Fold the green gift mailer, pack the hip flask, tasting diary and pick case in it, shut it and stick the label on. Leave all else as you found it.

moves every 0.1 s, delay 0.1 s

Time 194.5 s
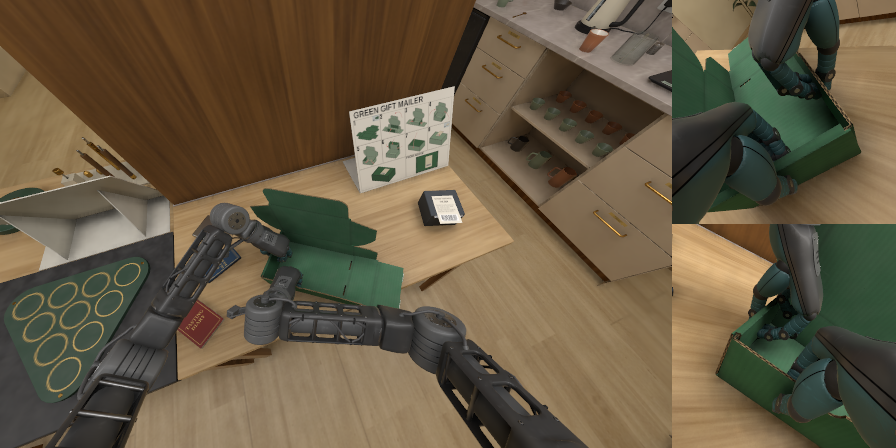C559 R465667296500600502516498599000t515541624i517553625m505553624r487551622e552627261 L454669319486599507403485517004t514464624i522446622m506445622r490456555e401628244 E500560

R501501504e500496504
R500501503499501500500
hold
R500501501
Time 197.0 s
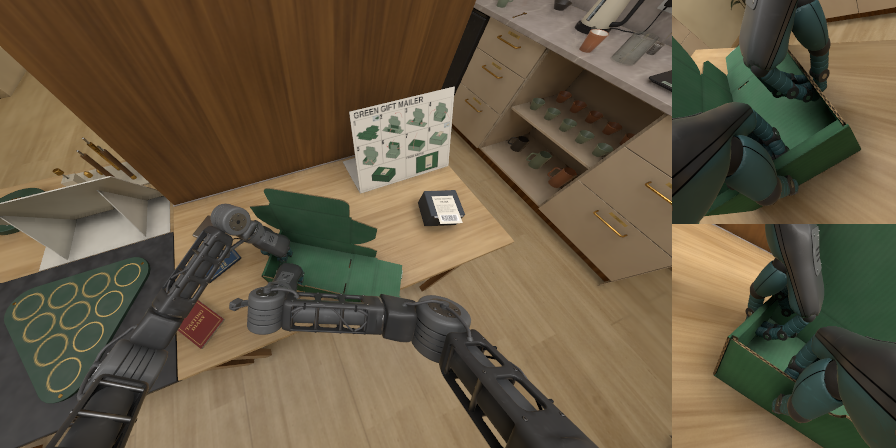C559 R465667297499600498517502599000t515541624i524553625m504553624r488551622e553623264 L454670320486599509403484518004t515465625i522447621m505446621r490457553e401628244 E500560

L498520497
L498518497
L498515497
L498513497
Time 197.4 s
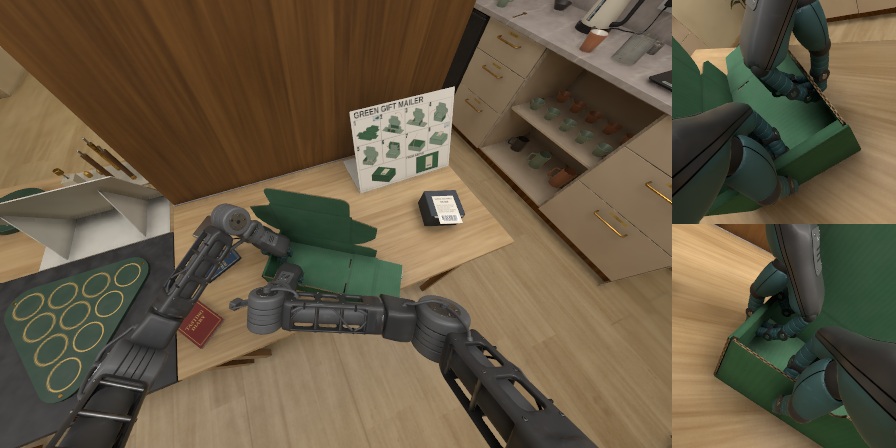C559 R465667297499600498517502599000t514541624i521553625m503553624r488552622e553623264 L454669320485599508403484518004t515465625i522447622m505446621r490457554e401628244 E500560

L498510497
L498508497
L499506497497499499500
L501506498498499505500m500505497
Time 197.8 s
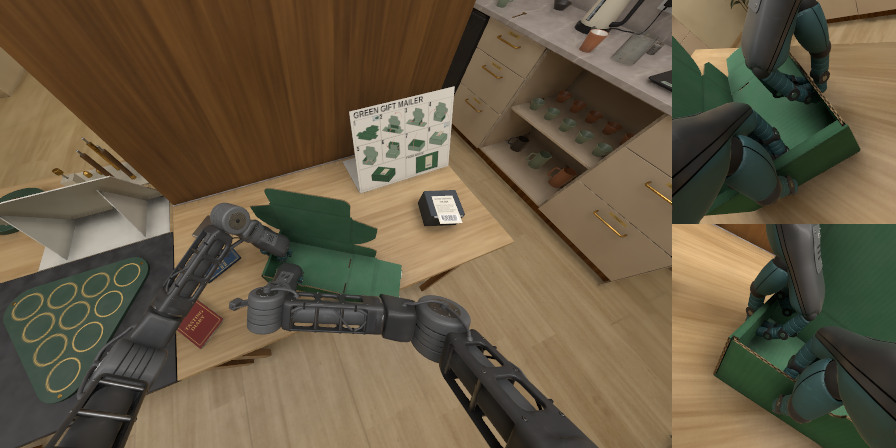C559 R465667297499600498517502599000t514541624i521553625m503553624r488552622e553623264 L453669320485599508403484518004t515465625i522447622m505445622r490457554e401628244 E500560

L504506499500499511500
L504506500500499509500t505466484i499508497m500506497
Rr501493497 Lt504467484m500507497
Lt504467484
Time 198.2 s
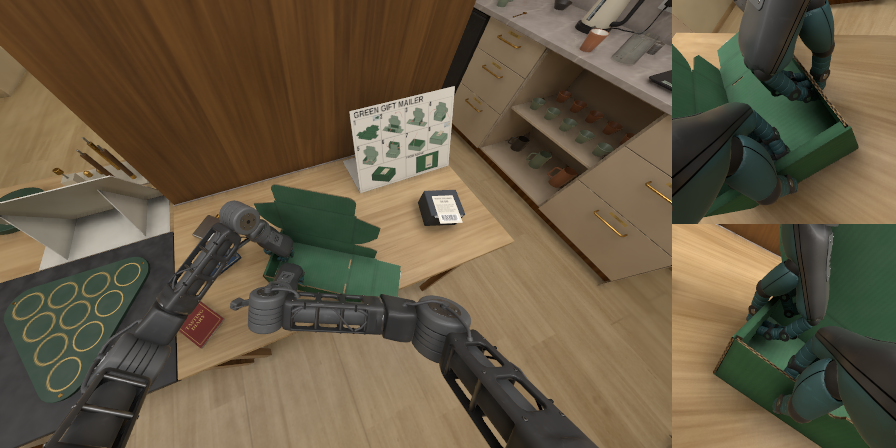C559 R466668298499600498517502599000t514541624i521553625m503553624r488552623e553623264 L454669320474596509405472517004t515464624i522446622m506444621r490457555e402627246 E500560

hold
Rt505526489i498486494m501494498r501495497
R500501500t501509497i499495498m501498499r500498499
R501500499t500499500i501501500m500501500r500501500
R501500499t500497500i501503500m499503500r500503500
R501498499t500495500i501505500m499505500r500504500
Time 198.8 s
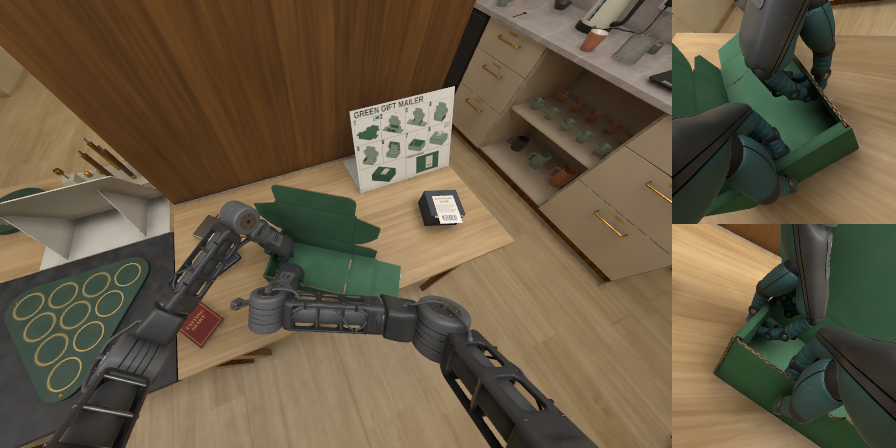C559 R466668297499600498517502599000t514540625i521554625m504554625r487553623e553623264 L454669320474596509405473517004t515464624i522446622m506444621r490456555e402627246 E500560

R500488499t501483499i500513499m500516500r500519500
R500478499t501485499i500514500m501512500r500516500
R500474498t501490500i500509501r500510499
R500476498501498500500i500503501m501502501
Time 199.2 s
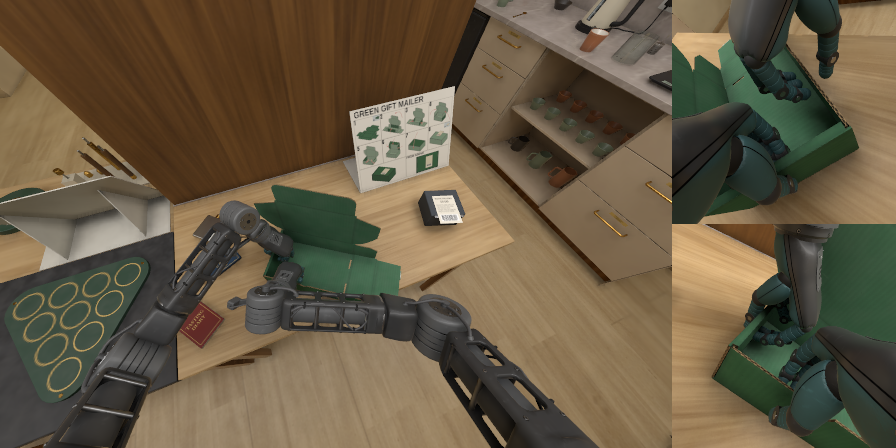C559 R465663297499600498517502598025t514527624i521566625m503567625r488568623e553623265 L454669320474596509405473517004t515464624i522446622m506444621r490456555e402627246 E500560

R499482498503492500500t500500501
R498489497505486500500t500501500e512492509
R498493496507483500500
R499493497507482500500
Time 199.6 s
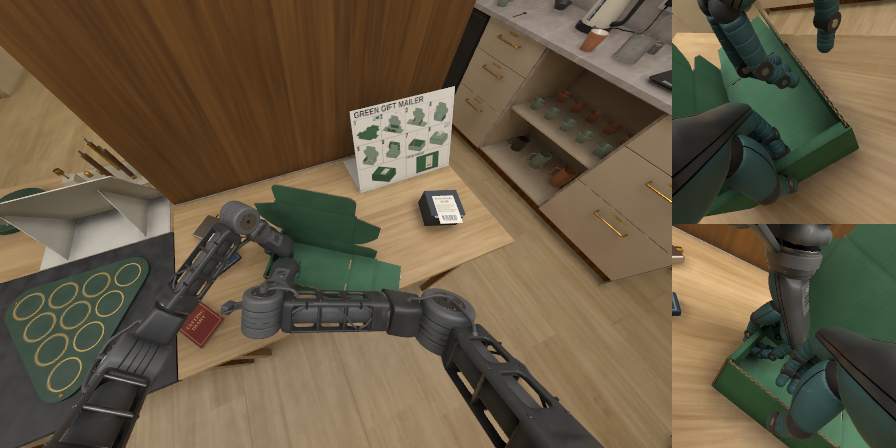C559 R464654296499600504503496600030t515524624i521569626m504569626r487570622e557619269 L454669320474596509405473517004t515464624i522446622m506444621r490456555e402627246 E500560

R498493497507483501500
R498493497506483501500
R498494497506483501500
R498495498506483501500e518490507
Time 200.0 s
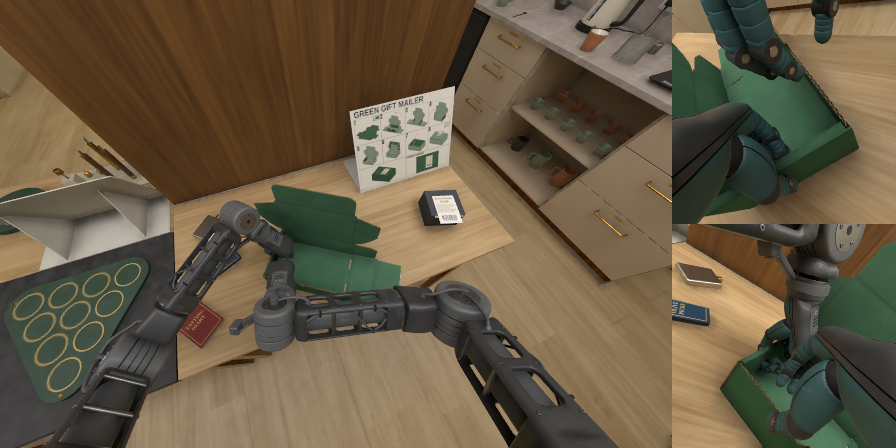C559 R463651295496599514477486596030t515524624i521569626m504569626r487570622e564616271 L454669320474596509405473517004t515464624i522446622m506444621r490456555e402627246 E500560

R498497499505482502500
R498498500504482502500
R498499500503482502500
R497499500503482503500
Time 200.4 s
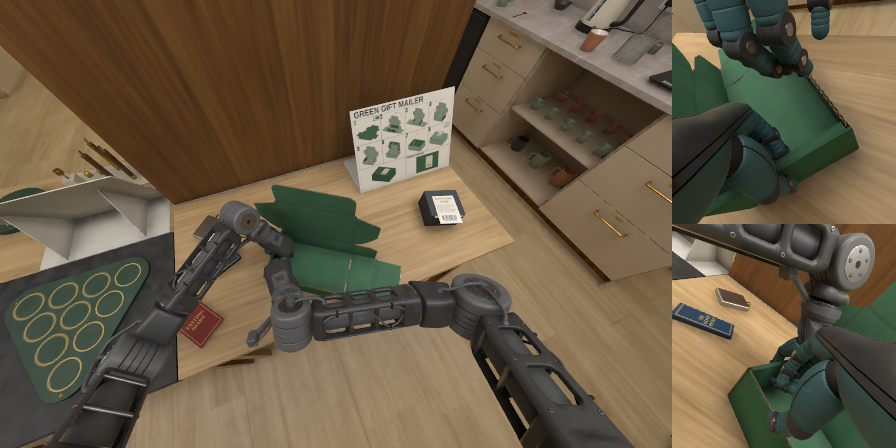C559 R462649295490598519455478587030t515524624i521569626m504569626r487570622e570613273 L454669320474596509405473517004t515464624i522446622m506444621r490456555e402627246 E500560

R497499500503482503500
R498499500503482503500
R498499501503483503500e516487505
R498499501504483503500
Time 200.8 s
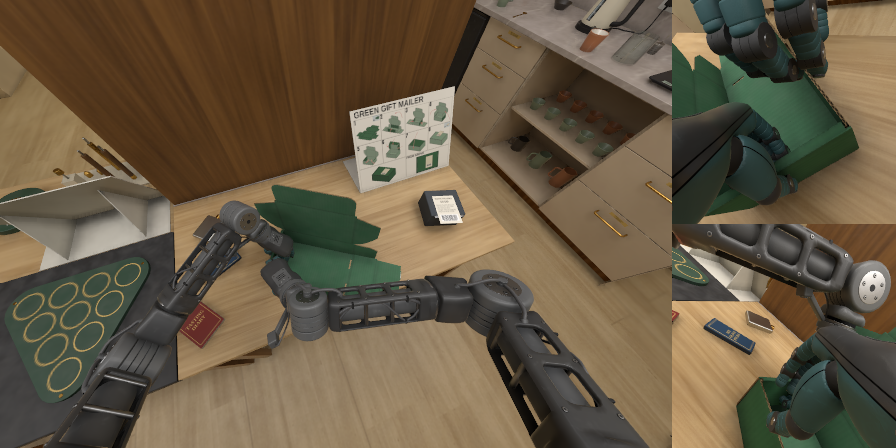C559 R460649295481596520435472570030t515524624i521569626m504569626r487570622e577610274 L454669320474596509405473517004t515464624i522446622m506444621r490456555e402627246 E500560

R497499501504482503500
R498499501503483502500
R499499501501490501500
R500500500500497501500
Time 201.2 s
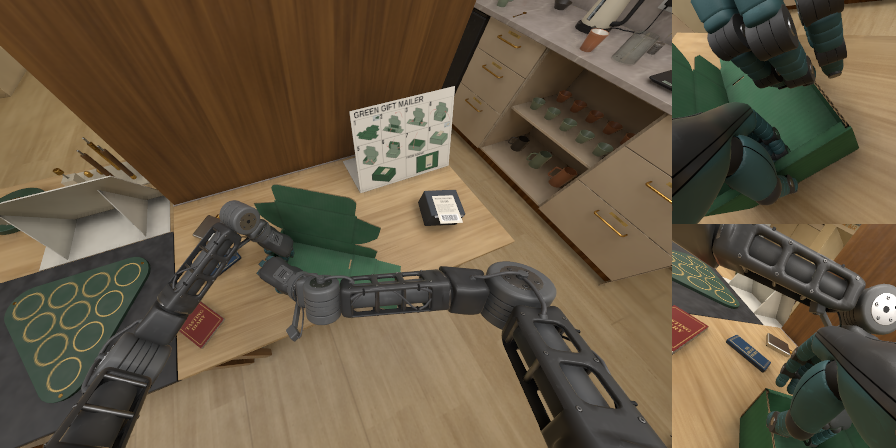C559 R458648296472594519419466548030t515524624i521569626m504569626r487570622e583603276 L454669320474596509405473517004t515464624i522446622m506444621r490457555e402627246 E500560

hold
R501500499500500500500
hold
Rt500496501i500505501m500502500r500499499
Rt500485502i501516502m500512502r501488493
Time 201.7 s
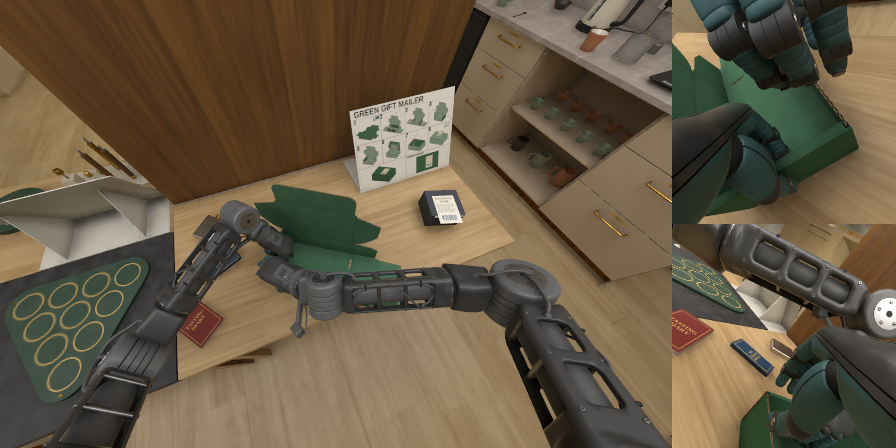C559 R458647296471594519419465547030t515524624i521569626m504569626r487570622e583603276 L454669320474596509405473517004t515464624i522446622m506444621r490457555e402627246 E500560

Rt500473501i502529501m501524502r502474476
Rt501472499i502529498m502528501r502472456
Rt501478497i501519497m502525498r503484458
Rt500488497i501508497r501496474
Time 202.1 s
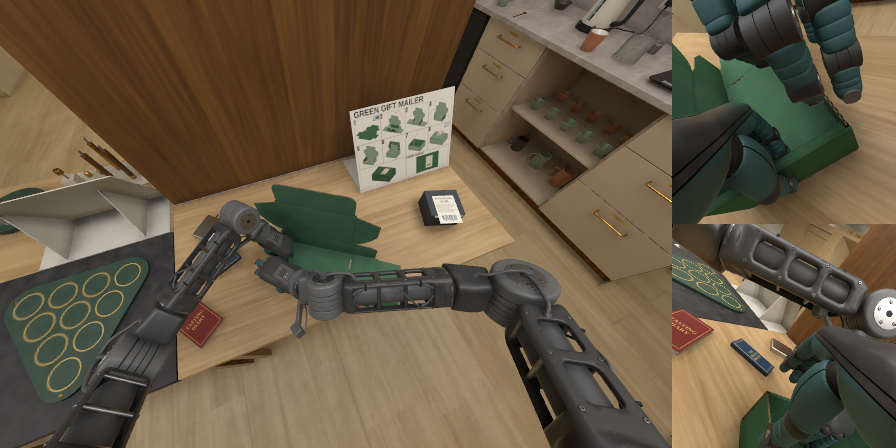C559 R458647296471594519419465547081t515499626i523598627m505592628r490543596e583603276 L454669320474596509405473517004t515464624i522446622m506444621r490456555e402627246 E500560

Rr500501488
Rr500501494
R499502500t500504501i500493501m500495499
R490508503i500491501
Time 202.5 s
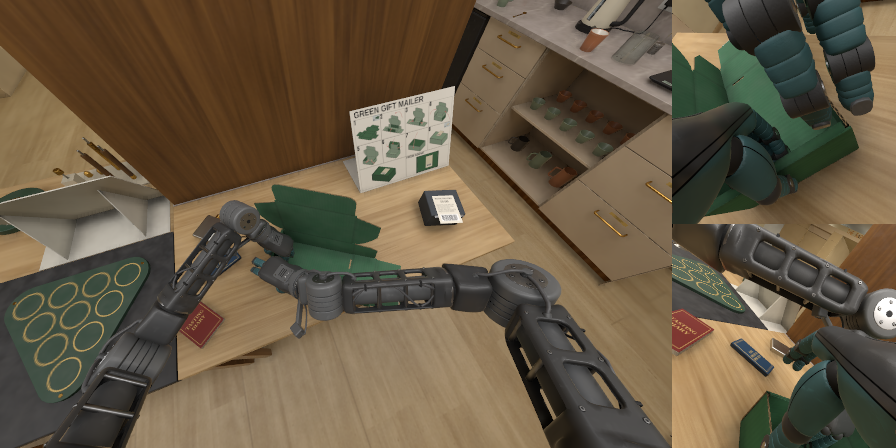C559 R458648296471594519419465547096t515488623i524605624m506606626r490540567e583603276 L454669320474596509405473517004t515464624i522446622m506444621r490457555e402627246 E500560

R481514507500501500500t500505501i500493501
R476517508t500504501
R477517508500501500500t500509502i500496501m500495501r500500499
R482516508t500503500i500500501r499500500e479505500
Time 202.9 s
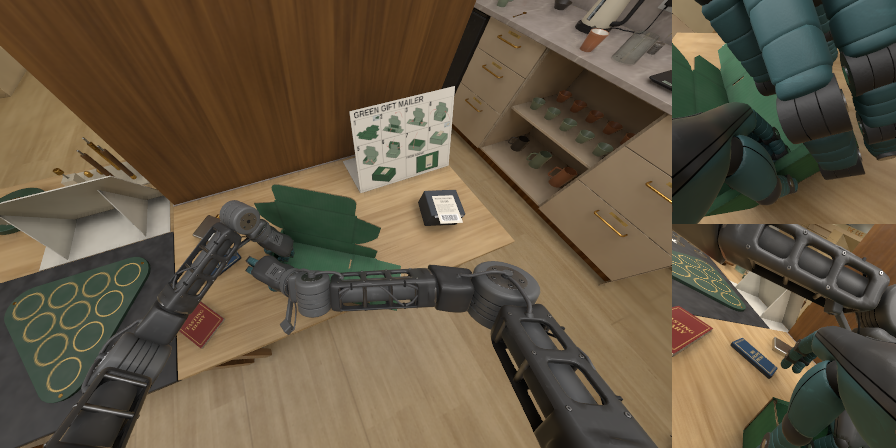C559 R449654298471594519419466548090t515494625i524597625m506601625r490540566e573608276 L454669320474596509405473517004t515464624i522446622m506444621r490457555e402627246 E500560

R487516508t500506501i500497501r500500499
R491516507t500512501i499493501m500494500r500500497
R493516505t500497499i500503499m500500499r500500501
R496515503t500502500i500501500m500497500r500500501
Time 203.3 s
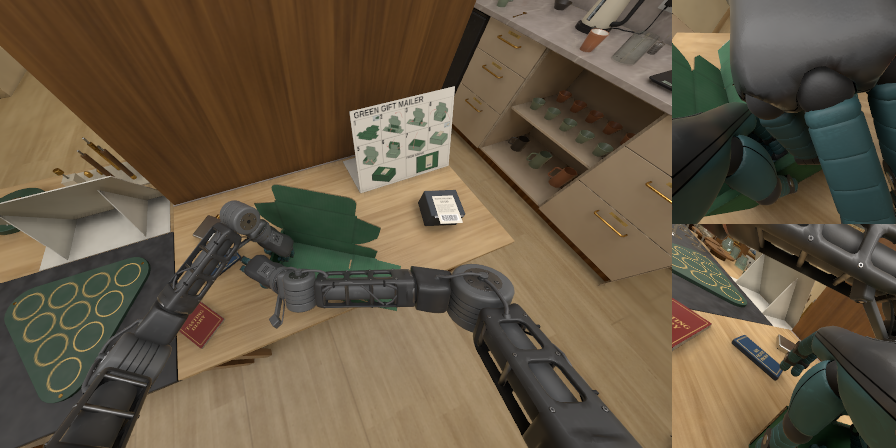C559 R443660302471594519419466548077t515502626i524593626m506595626r490540565e568609276 L454669320474596509405473517004t515464624i522446622m506444621r490457555e402627246 E500560

R500514501t500492498i500505499m500503500r500500502
R501512499
R501509499
R502510498
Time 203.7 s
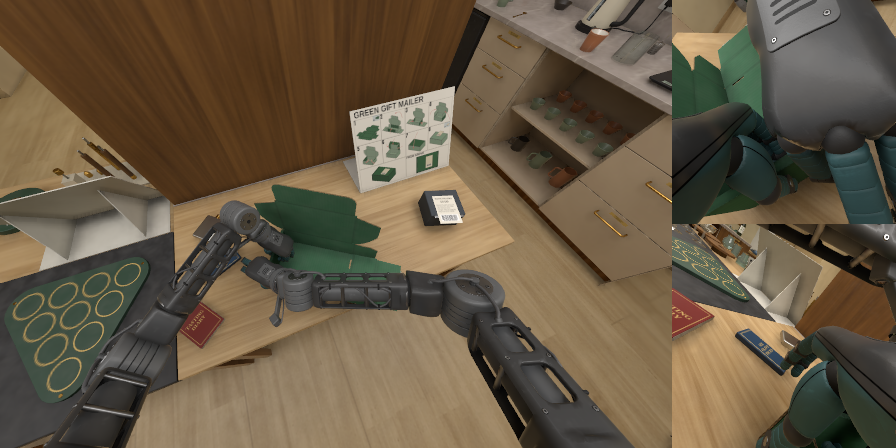C559 R442665303471594519419465548083t515499625i523596626m506596625r490540564e566612274 L454669320474596508405473517004t515464624i522446622m506444621r490456555e402627246 E500560

R502511498 Lt504468485i499510496
Rr500499504
R503510497r500499505
Rr500499506
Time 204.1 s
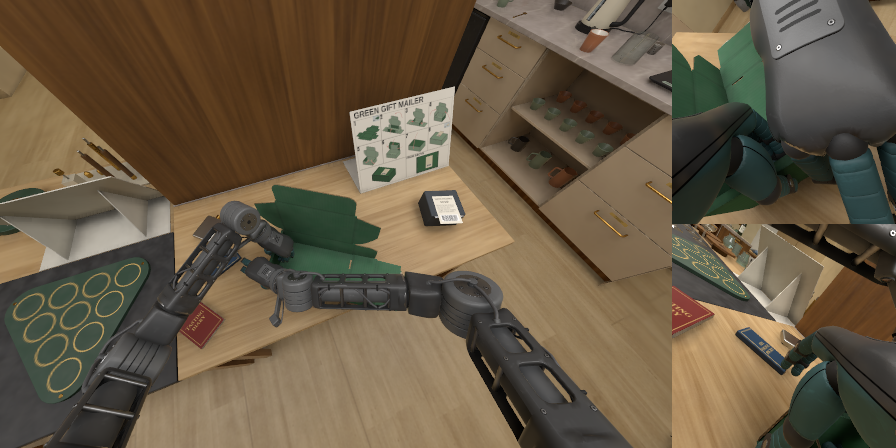C559 R442666303471594520419465548085t515497624i523597626m506597625r490541562e565612274 L454670320474596509405473517004t515464624i523445622m506444622r490456555e402627246 E500560

Rr500499507
hold
Rr500499508
R503511498
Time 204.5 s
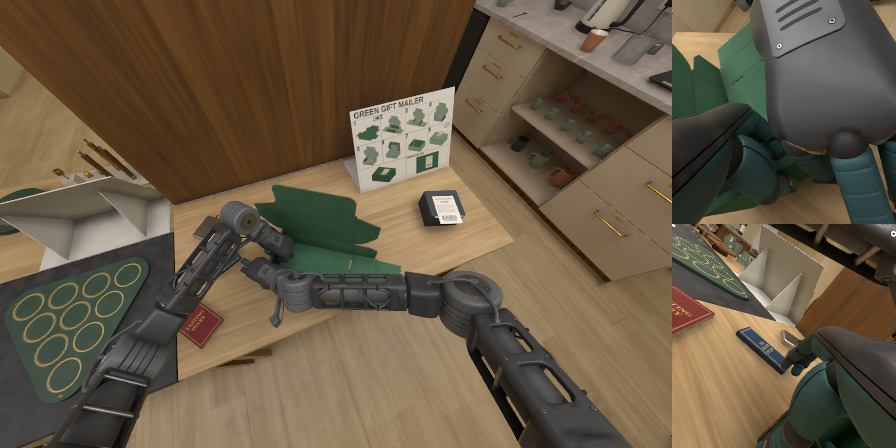C559 R442666303471594520419465547085t515497624i523597626m506597625r490540563e565612274 L454670320474596509405473517004t515464624i523445622m506444622r490456555e402627246 E500560

R503513498r500499508
R503514498
R504515497
R504517497r500500509
R504518497
R504519497r501499511
R505520497r501499512
Rr500499513
